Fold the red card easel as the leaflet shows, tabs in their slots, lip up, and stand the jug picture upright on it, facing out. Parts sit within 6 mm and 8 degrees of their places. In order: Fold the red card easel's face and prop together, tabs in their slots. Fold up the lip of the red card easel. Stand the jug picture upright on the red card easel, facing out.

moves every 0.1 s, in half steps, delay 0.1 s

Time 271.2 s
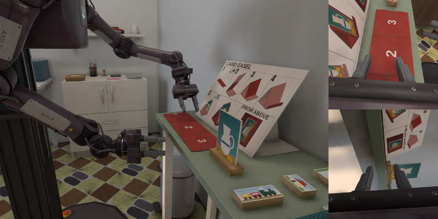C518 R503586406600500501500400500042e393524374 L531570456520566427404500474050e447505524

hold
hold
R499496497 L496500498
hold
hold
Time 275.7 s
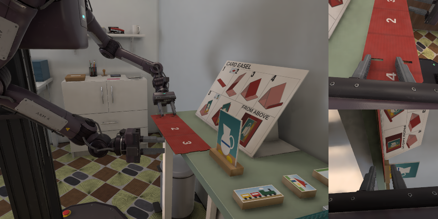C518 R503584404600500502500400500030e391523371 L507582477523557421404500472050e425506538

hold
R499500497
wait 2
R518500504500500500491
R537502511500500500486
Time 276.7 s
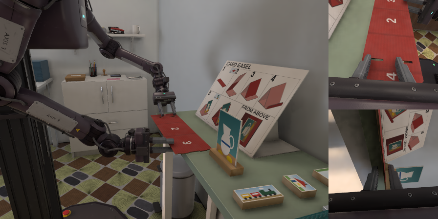C518 R511584406600500502500400500016e397527373 L507582477523557421404500472050e425506538

hold
R498500499500500500484
hold
hold
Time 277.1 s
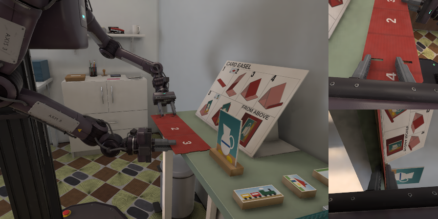C518 R512584406600500502500400500003e397527373 L507582477523557421404500472050e425506538

hold
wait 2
R498478499488500497500e502500487 L498504499
R497454501473500491500
R496430509461500488500 Le504496502
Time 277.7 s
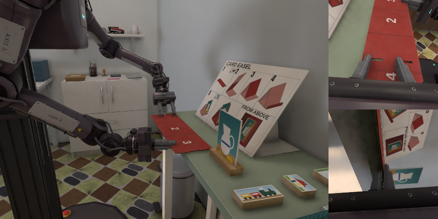C518 R512582406600499502499400504002e397527372 L507582477523557421404500472050e425506538

R494416517453500486500
R490412529448500483500
R490412539446500482500 L496506498
R488418547448500483500
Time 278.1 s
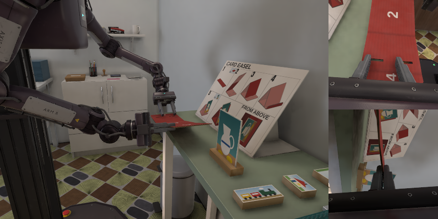C518 R511565409599490504489408538002e395525365 L507581477523557421404500472050e425506538

R484424555448498483500
R483428563448498483500
R480436568448500483500
R477444573448498483500
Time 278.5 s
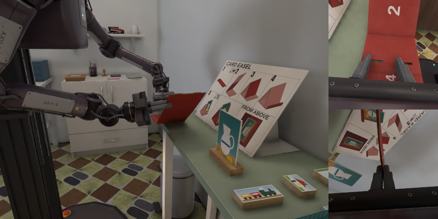C518 R508549421598481510480433571002e397526361 L508582477523557421404500472050e425506538

R475452577448498483500
R475464583447498485500
R474472585447498485500
R473484587447498485500 L495504506500500500500
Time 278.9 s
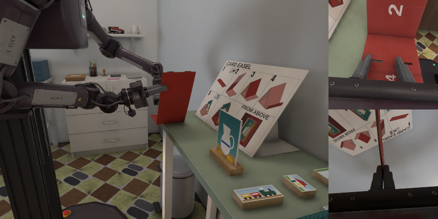C518 R503538438595476519474469592002e402528362 L507582477523557421404500472050e425506538

R474494585447498485500e537518525 L493504514498500499500e499490506
R476504580447498485500 L490504520498500499500e499486511
R478510572447498485500 L490504520497500501500e501490507
R482516558447498485500 L492504516496500500500e502492505
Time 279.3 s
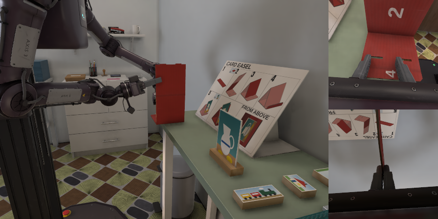C518 R497535457592474529473511596002e409532368 L507582480523555420404500472050e425504539

R485518544447498485500 L492504516e501490507
R489520532447500485500
R490522524445500484500 L496504505
R493524519445500484500
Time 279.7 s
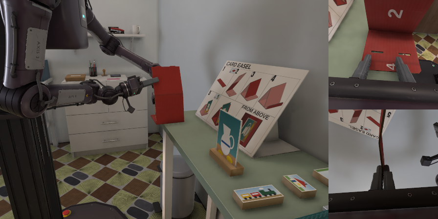C518 R494538469589477539477551583002e415534370 L506582483524552418404500472050e425502541

R495526515445500484500
R494530513446500487500
R495530511446500487500
R496532507445500484500
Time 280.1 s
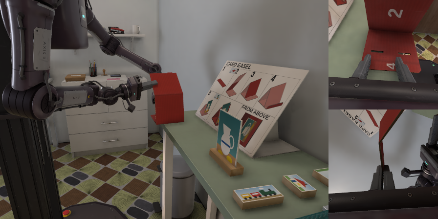C518 R493543474587485547485582555002e420535369 L506582483524552418404500472050e425502541

R496534505447500485500
R497534501447500485500
R499534497446500487500
R501534494446500487500
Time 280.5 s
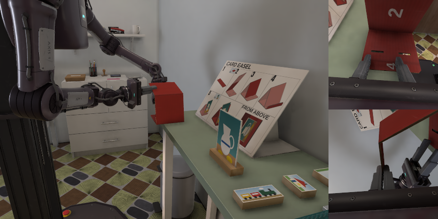C518 R492550476586495551496598517002e424535368 L506582483524553418404500472050e425502541

R501534489447500485500
R500532487449500486500
R503532484449500486500
R503532479447500485500
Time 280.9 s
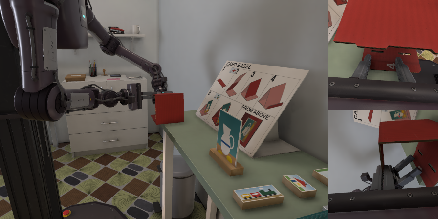C518 R492557474586506551507597476002e427535367 L506582483524553418404500472050e425502541

R504530478447500485500e520500496
R505526476449500486500
R507524472449500486500
R503522475447500485500
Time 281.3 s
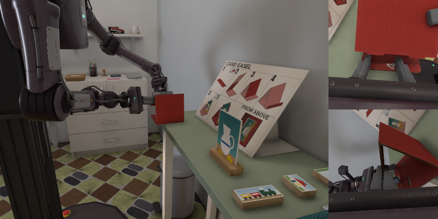C518 R494563470587516546518578440002e431535366 L506582483524553418404500472050e425502541

R503522481449500486500
R500516491461500490500
R499514497470500492500
R497510501478500494500
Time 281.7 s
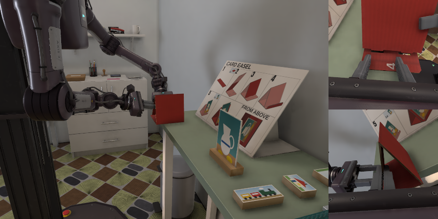C518 R495568467589522539524549416002e432536368 L506582483524553418404500472050e425502541

R497508501484500497500
R498504499492500498500
R500502496496500498500
R499502493498500499500
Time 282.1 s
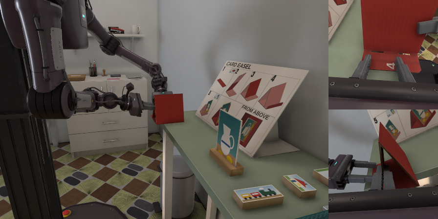C518 R495569467590524536526536411002e432536371 L506582484524553418404500472050e425502541

R499502493498500499500
R500506496
R499508497
R499510497
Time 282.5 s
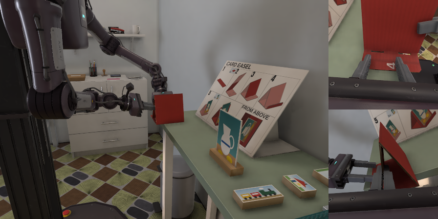C518 R495569467590524536527535410002e432536371 L506582484524553418404500472050e425502541

R500510496501502503500
R500510496
hold
hold
R501504498 L496496505504500502500
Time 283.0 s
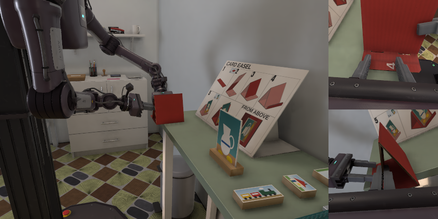C518 R494570467590523536527535410002e432536371 L506581483524553418404501472050e425502541

R501500498499500502500 L493490514509500504500
R501498498 L491488522517500506500
R501496498 L489494528523500507500
R503492499 L490504529523500507500
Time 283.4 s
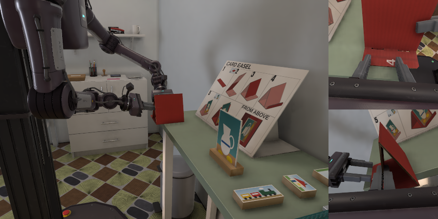C518 R495570468590524536526535410002e432536371 L505580487522559422404500472050e423500543

R506486501 L497510525522500506500
R516480503 L505508516513500504500
R527478504 L518504509
R538480510 L526504502
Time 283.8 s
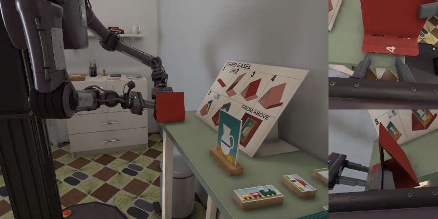C518 R497567468590524535526535410002e433536371 L504582492520570432404500472050e424497545

R541488511 L531500495
R539494510 L532498489
R532500507 L528498485
R519506503 L518498482
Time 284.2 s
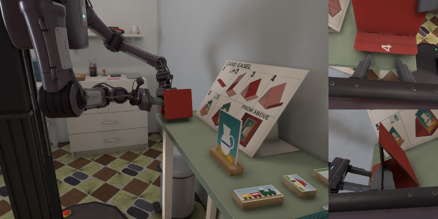C518 R506565471590524535526535410002e437536373 L511582492519570432404499472050e431498542

R509512500 L511498483
R502518501 L504496478
R496520503 L503496472
R496520505 L502496468
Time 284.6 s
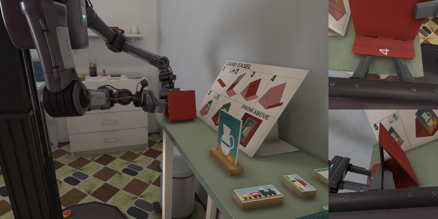C518 R509567471591524535526535410002e438535374 L514583491520571433404500472050e433498540

R497518505 L504494464
R497512505 L504494464
L504492464
L507486463496500498500
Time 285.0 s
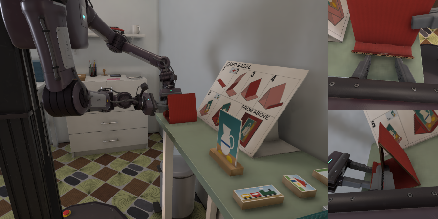C518 R509570470591523534525534410002e438535375 L515583487519572433404500472050e434499539

L508484461
L507486463
L507488468
L506494474
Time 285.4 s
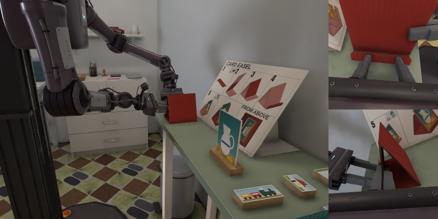C518 R509570471591523534525534409002e438535376 L516581482519571433404500473050e435499538

L505500476
L505504476
L504508478
L503510481
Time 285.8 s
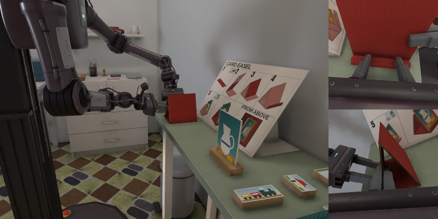C518 R509570470591524533524534409002e438535376 L517581480519572433404500473050e436500537

L501512485
hold
L500508491
hold
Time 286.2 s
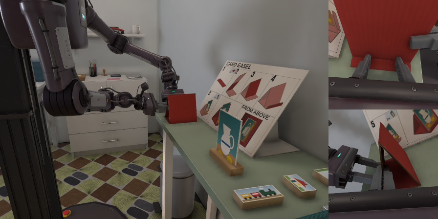C518 R509570470591524533524534409002e438535376 L517582479519571432404500473050e437500537

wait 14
L500506491
L498500495
L496494498
L495490506
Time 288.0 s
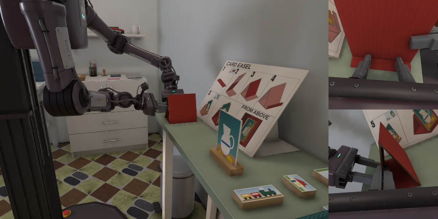C518 R509570471591524534524534409002e438536376 L517581479519571432404500472050e437500537

L492488516
L489488526
L487490536
R494502499 L486490542
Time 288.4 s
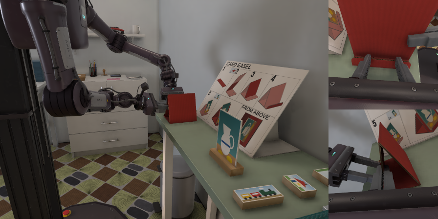C518 R509570471591524535526535410002e438536376 L516579482520571432404500472050e434499539

L484488546
R496500498 L486490542
L489492532
L493496514
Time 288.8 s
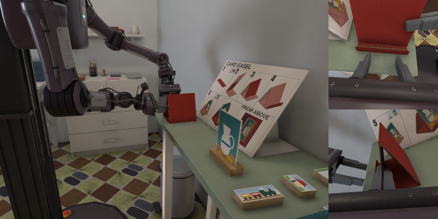C518 R509570472590524536526535410002e438536375 L513577493520571432404500472050e431496543

L496498503
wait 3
R497500496500500500518
hold
hold
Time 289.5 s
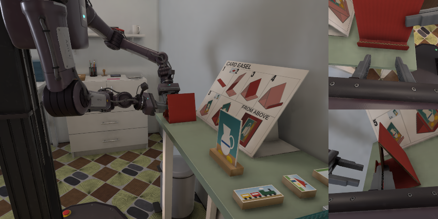C518 R509570472590524536527534410002e438535375 L512577495520571432404500472050e430495543

hold
hold
R498498499
R496498498 L498496499
R480494490 L495484511495500497500
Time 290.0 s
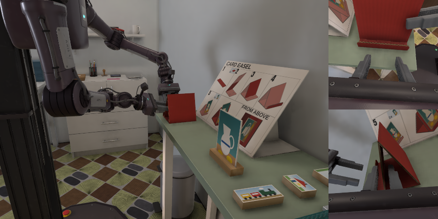C518 R508570471590524536526535410020e438536375 L512577495520571432404500472050e430495543

R462488481500500500505 L491470522490500497500
R460482469497496501500 L489460530486500497500
R468478455492490503500 L489454537485500495500
R492474443486482506500e531486410 L489454537483500494500
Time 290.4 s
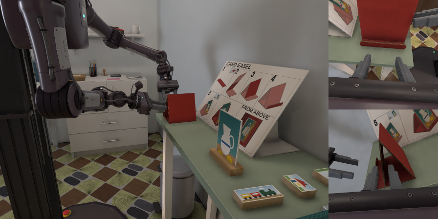C518 R502568468590525537527534410024e436536370 L511571500521565427404500472050e428493545

R515472434481476506504e550474393 L489454535482500496500
R524470429479474506500e556460387 L491460531486500497500
R524472429479472506500e554448386 L490470524490500497500e497478510
R524470429479472506500 L492482512495500497500
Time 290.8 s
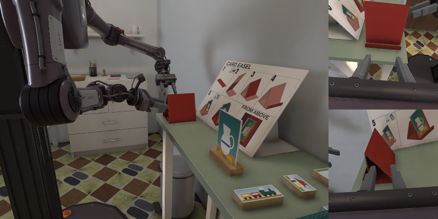C518 R503562454581535547541523412029e444530347 L509562508523555420404500472050e425489548

R524470429481472506503 L495492502
R527470431482470505500
R529472432483468503500
R527470431485468504500
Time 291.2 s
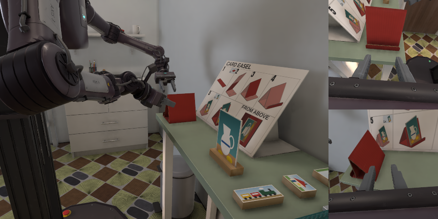C518 R509556439568546557559512420032e455512323 L508559510524553419404500472050e424487549

R527472431485468504504
R528472429485466504500
R528472429487466505500
R530472430487468503500
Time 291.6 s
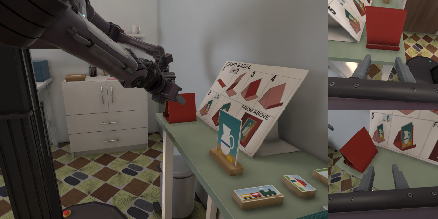C518 R516549424552555566577504436036e460486308 L508560510524553419404500472050e424487549

R532470431490466502504
R532470431490466502500
R532472431490466502500
R534474432493464501500
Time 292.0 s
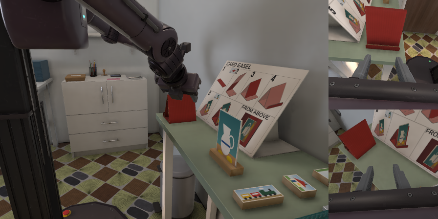C518 R522543408533562571590501457040e458469303 L508560510524553419404500472050e424487549

R536476431493464501500
R538482432493464501500
R542486434496464500500
R544490437497464501500
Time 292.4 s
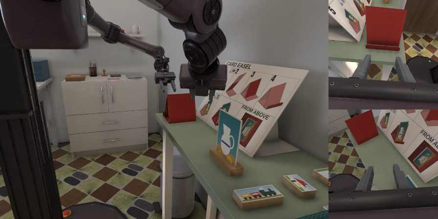C518 R531538393513566574599500483040e459468303 L508559510524553419404500472050e424487549

R544494442497466501500
R529498463500476500500
R513500482500486500500
R505502489498490499500
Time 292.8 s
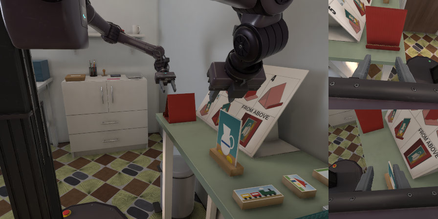C518 R540536380496567574600500506040e470475310 L509560509524553419404500472050e424487549

R507500490498492499500
R509502491500492500500
R510502489500492500500
R510500489500494500500e529490519
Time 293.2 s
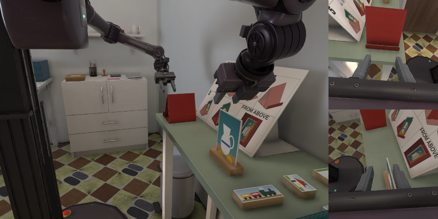C518 R542537378491567574599500513040e476477314 L508559510524553419404500472050e424487549

R507500495500492500500e531472518
R506500492500492500500e530458517
R508500488500494500500e528452516
R511500487500492500500e532448525
